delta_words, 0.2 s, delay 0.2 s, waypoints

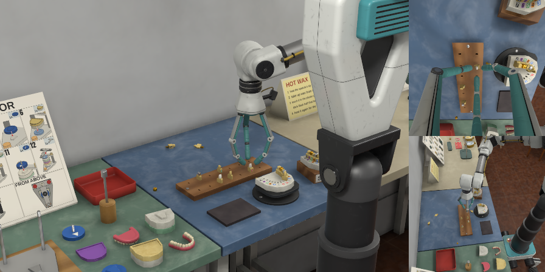R 115 814 1618, 0 100 0, 11 0 -99, 27, tips 0 -20 199, 17 10 199, -17 10 199. Base. Camera 869, 0 42 91, 100 1 0

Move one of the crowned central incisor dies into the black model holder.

R down 10 tipaway 0 open 1t500500501i500500500m499501501
